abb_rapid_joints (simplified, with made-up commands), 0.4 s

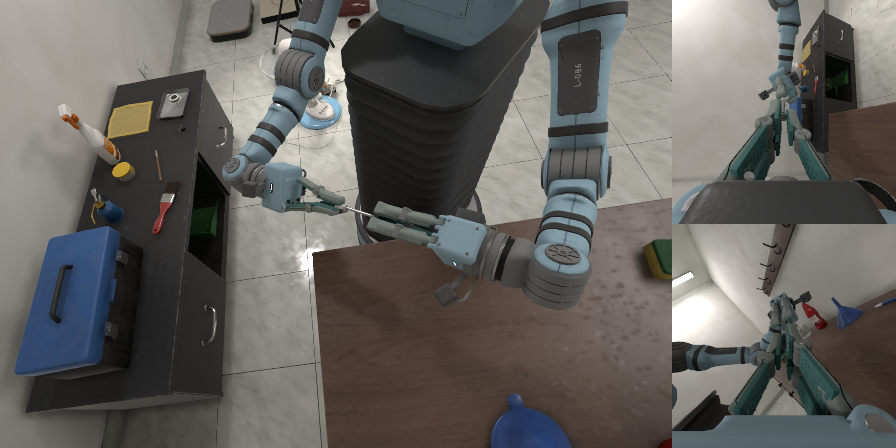R joints 47 -7 34 98 -94 126, 469 73 166, -14 97 22, 69 25 -68, 4. L joints 33 30 81 104 -93 -140, 456 166 187, 13 -97 -22, -28 18 -94, 6. Torso joints 312. Camera 663 315 661, -29 -38 -88, -62 77 -13
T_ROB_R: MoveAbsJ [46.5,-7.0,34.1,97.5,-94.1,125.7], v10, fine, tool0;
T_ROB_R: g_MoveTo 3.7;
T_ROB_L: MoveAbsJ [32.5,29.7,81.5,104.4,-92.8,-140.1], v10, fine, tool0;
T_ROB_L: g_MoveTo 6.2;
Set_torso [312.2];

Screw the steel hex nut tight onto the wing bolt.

T_ROB_R: MoveAbsJ [46.5,-7.0,34.2,97.5,-94.1,125.7], v10, fine, tool0;
T_ROB_R: g_MoveTo 0.1;
T_ROB_L: MoveAbsJ [32.5,29.7,81.6,104.1,-92.7,-166.5], v10, fine, tool0;
T_ROB_L: g_MoveTo 6.1;
